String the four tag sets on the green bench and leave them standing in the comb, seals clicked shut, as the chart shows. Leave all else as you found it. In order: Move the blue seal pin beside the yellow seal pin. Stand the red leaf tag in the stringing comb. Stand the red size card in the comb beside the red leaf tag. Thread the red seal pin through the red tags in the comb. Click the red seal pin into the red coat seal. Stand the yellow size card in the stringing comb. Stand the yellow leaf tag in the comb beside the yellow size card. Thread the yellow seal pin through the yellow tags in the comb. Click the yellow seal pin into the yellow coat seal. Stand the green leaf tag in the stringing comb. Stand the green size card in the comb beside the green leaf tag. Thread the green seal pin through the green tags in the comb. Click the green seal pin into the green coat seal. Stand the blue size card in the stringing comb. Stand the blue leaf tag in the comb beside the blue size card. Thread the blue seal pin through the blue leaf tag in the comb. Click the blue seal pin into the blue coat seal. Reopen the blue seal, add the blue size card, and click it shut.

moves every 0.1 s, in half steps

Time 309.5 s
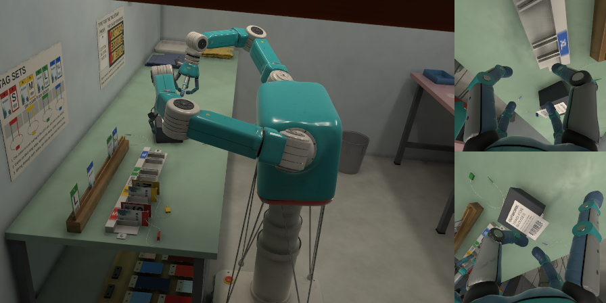C528 R466650660479596484598520495013t500487611i594500611m500513611r404500608e535602711 L458663595510597522408517464081t500551623i543500623m500456623r454500623e477618516

L470498476510468478500t500492500i488500500m500512500r512500500
L470496476510468478500t500492500i488500500m500512500r512500500
L470498476510470478500t500490500i488500500m500512500r512500500
L470498476510470478500t500488500i489500500m500512500r513500500
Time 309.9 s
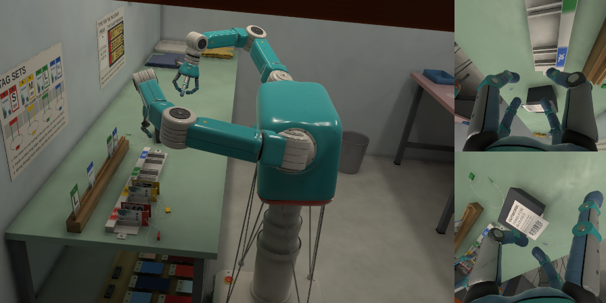C528 R466650660479596484598520495013t500487611i594500611m500513611r404500608e535602711 L451663590519592533424535446058t500541624i530500623m500470623r467500624e476622510

L470498476510468476500t500488500i495500500m500505500r508500500
L470496476510468476500t500487500i495500500m500505500r506500500
L472498475510470478500t500496499i495500498m500505498r505500498
L471498473510470478500t500489496i482500493m500518493r518500493
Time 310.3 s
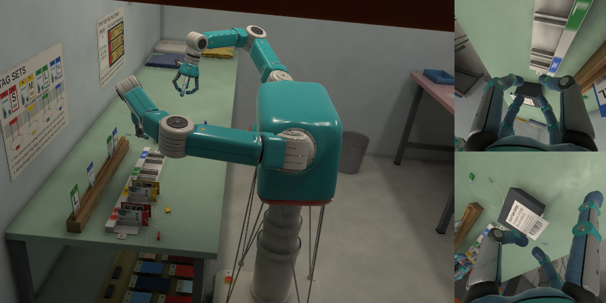C528 R466650660479596484598520495013t500487611i594500611m500513611r404500608e535602711 L445662586525586544443550434038t500527624i523500623m500476623r476500624e475626505

L470498471510468478500t500495500i499500500m500501500r502500500
L473496472510468478500t500490497i490500496m500510496r511500496
L475496472510468478500t500502502i508500503m500492503r493500503
L475498472510468478500t500501501
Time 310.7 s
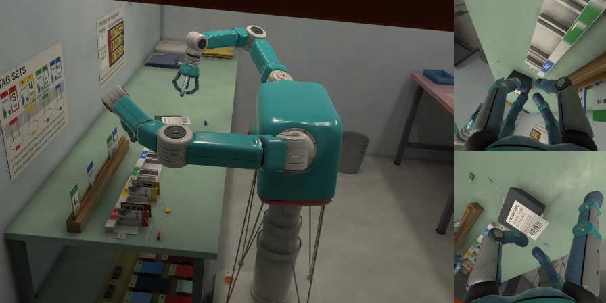C528 R466650660479596484598520495013t500487611i594500611m500513611r404500608e535602711 L438662580527578557470563428020t500519621i514500620m500486620r485500620e476630498

L472498470510468478500
L473498472510470476500
L473496472510470478500
L474498474510468478500
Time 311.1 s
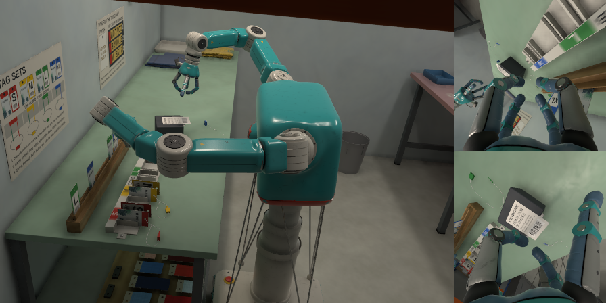C528 R466650660479596484598520495013t500487611i594500611m500513611r404500608e535602711 L431662573523567570502572431030t500522623i521500623m500478623r479500623e476634492

L474498474510468478500
L473498477510468478500
L471496478510470478500
L470498480510470478500
